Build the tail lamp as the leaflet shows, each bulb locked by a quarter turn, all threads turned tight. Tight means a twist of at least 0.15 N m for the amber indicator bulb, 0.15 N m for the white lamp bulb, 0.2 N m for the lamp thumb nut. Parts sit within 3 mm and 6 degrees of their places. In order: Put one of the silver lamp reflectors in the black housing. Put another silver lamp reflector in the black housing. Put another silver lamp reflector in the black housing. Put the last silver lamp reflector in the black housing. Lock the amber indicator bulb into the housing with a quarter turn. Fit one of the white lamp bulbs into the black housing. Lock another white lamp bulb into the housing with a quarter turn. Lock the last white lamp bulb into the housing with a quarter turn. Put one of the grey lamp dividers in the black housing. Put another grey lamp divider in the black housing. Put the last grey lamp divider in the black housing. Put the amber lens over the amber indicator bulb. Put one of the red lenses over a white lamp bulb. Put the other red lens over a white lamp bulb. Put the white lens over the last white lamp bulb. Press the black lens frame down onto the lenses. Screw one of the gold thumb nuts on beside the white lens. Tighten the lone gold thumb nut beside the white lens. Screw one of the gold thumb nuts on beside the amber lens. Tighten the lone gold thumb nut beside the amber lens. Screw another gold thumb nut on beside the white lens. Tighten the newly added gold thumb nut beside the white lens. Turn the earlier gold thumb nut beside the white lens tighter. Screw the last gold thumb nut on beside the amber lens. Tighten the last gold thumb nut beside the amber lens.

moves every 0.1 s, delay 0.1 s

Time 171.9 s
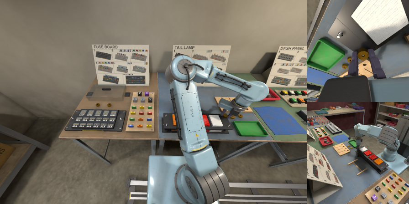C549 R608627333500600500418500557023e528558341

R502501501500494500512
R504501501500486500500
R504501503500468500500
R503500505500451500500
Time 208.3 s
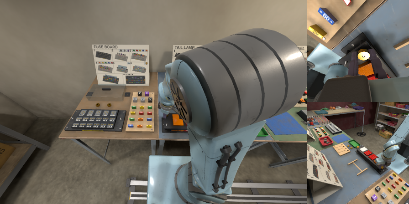C549 R519627334499600500557500582025e519521274

R498500505500559500500e458517497
R499500506500559500500e455521498
R500500506499558499500e454525500
R501500506499557499500e455529502
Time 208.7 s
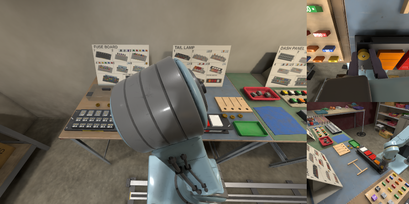C549 R518628337500600501600500508025e502528273

R502500505500558500500e456532504
R503500505500558500500e457534507
R504500504500558500500
R504500503500557500500
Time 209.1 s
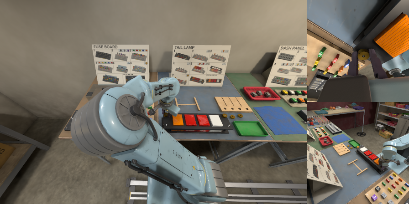C549 R519627339500600500570500428025e482541275

R504500502500558500500
R505500501500557500500e470540514
R504500500500558500500
R504500499500558500500
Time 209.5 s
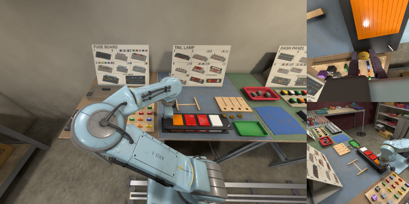C549 R521627340500600500490500400025e469557280

R503500498500558500500
R503500497500558500500
R502500497500558500500
R501501496500558500500e487541515
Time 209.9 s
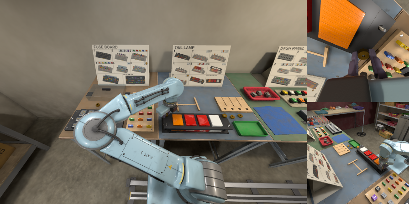C549 R523628338500600499417500444025e460574287

R499500496500558500500e489542515
R498500496500557500500
R497500497501558500500
R496500497501558500500
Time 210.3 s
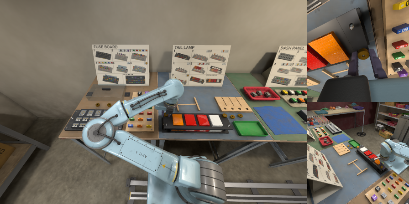C549 R524627336500600499404500527025e456590293

R495500498500558500500
R494500499500555500500
R496501501501534500500
R498501502501511500500
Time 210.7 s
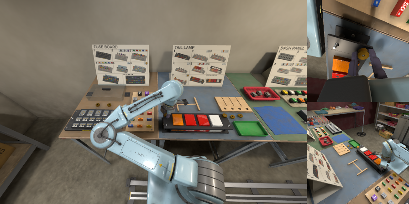C549 R522627334500600499458501591024e455605298

hold
hold
R500501502501494501511
R501501501501486501500
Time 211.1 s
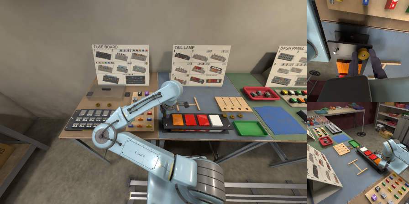C549 R522627334500600500468500595024e455606298

R504500502500469500500
R506500503500451500500
R506500505500442500500
R505500506501441500500
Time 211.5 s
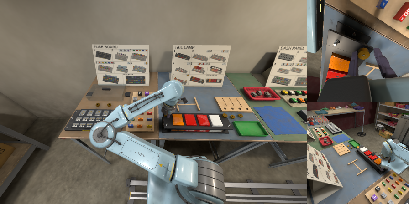C549 R524627334500600500431500572036e455599296

R503500507501442500500
R501500507500443500500
R499500508500442500500
R497499507500443500500
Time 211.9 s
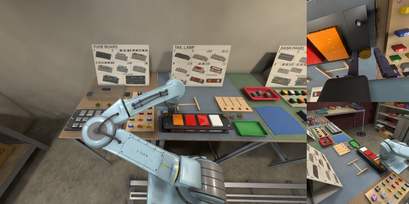C549 R525628337500600500400500492036e458583291

R495499506500443500500
R494500505501443500500
R494500505501443500500e517465486
R493499503500443500500e519465486
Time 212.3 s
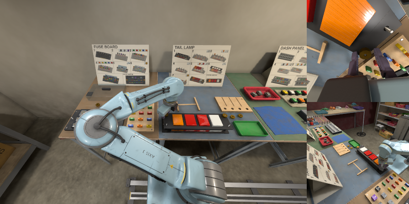C549 R523628340500600500442500419036e464566285

R492499501500443500500e522464485
R492500499500443500500
R492500497500444500500
R492499496500444500500
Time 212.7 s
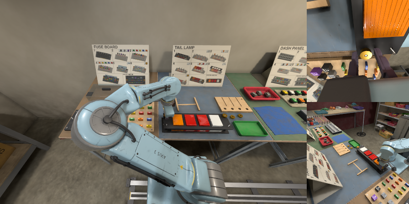C549 R520628341500600500525500403036e474551279

R494499494501443500500e534467488
R495500493501442500500e537469490
R497500492500443500500e540470493
R499500492500443500500e543472496
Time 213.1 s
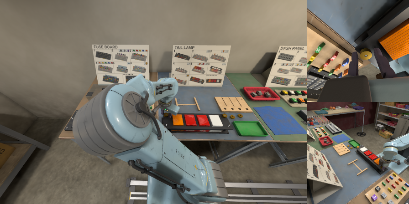C549 R517628339500600500590500456036e489536274

R501500492500443500500e545475498
R502499492500444500500e544478500
R503499493500444500500e542482502
R505500494501446500500e537486503
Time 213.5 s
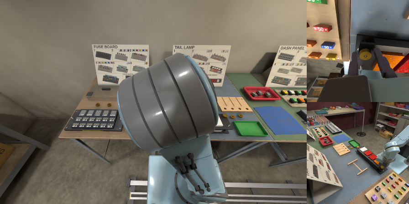C549 R517628335500600500591500541036e508525273

R505500497501459500500e526491503
R504500500500477500479e513496503
R502500502500494500500e503500502
R500500502500510500500
